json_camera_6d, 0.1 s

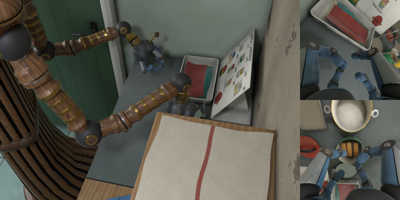R 143 115 1549, 6 66 75, -57 -60 57, 43, tips 0 -28 179, 36 0 141, 0 34 183, -37 0 141. L 51 -176 1811, 66 66 35, 60 -19 -77, 27, tips 0 19 171, 34 0 132, 0 -27 179, -34 0 132. Base. Camera 2155, -6 -66 -75
{"right": {"position": [0.143, 0.115, 1.549], "rotation": [-0.821, 0.461, -0.338, -0.568, -0.595, 0.568], "gripper": 0.043, "thumb": [0.000, -0.028, 0.179], "index": [0.036, 0.000, 0.141], "middle": [0.000, 0.034, 0.183], "ring": [-0.037, 0.000, 0.141]}, "left": {"position": [0.051, -0.176, 1.811], "rotation": [0.443, -0.725, 0.527, 0.605, -0.193, -0.773], "gripper": 0.027, "thumb": [0.000, 0.019, 0.171], "index": [0.034, 0.000, 0.132], "middle": [0.000, -0.027, 0.179], "ring": [-0.034, 0.000, 0.132]}, "base": [0.000, 0.000, 0.000]}

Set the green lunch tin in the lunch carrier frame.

{"right": {"position": [0.143, 0.115, 1.549], "rotation": [-0.820, 0.462, -0.338, -0.569, -0.595, 0.568], "gripper": 0.155, "thumb": [0.000, -0.092, 0.184], "index": [0.096, 0.000, 0.181], "middle": [0.000, 0.097, 0.183], "ring": [-0.096, 0.000, 0.180]}, "left": {"position": [0.051, -0.176, 1.811], "rotation": [0.443, -0.725, 0.527, 0.605, -0.192, -0.773], "gripper": 0.027, "thumb": [0.000, 0.020, 0.172], "index": [0.034, 0.000, 0.132], "middle": [0.000, -0.027, 0.180], "ring": [-0.035, 0.000, 0.132]}, "base": [0.000, 0.000, 0.000]}
